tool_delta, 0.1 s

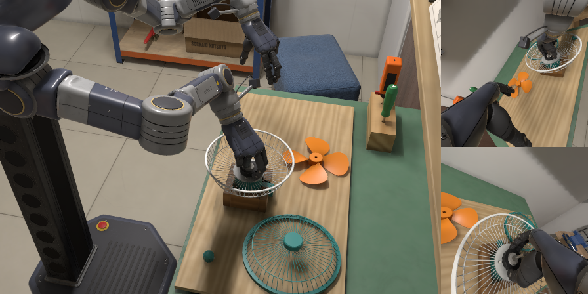R 73 935 908, 0 100 0, 64 0 -77, 38, tips 8 21 124, 25 73 126, 8 75 126, -10 43 56, -22 42 50. L 103 835 1181, -1 100 -1, -66 0 75, 96, tips 15 12 123, 24 -106 124, 7 -106 125, -10 -40 66, -21 -39 60. Base. Camera 1052, 0 69 72, 100 0 0

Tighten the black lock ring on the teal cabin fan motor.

R499500499500500522484t516540485i496479494m497478492r500500500l500500500 L501500500500500500500t500500500i500500500m499500500r500500500l500500500 B500500500
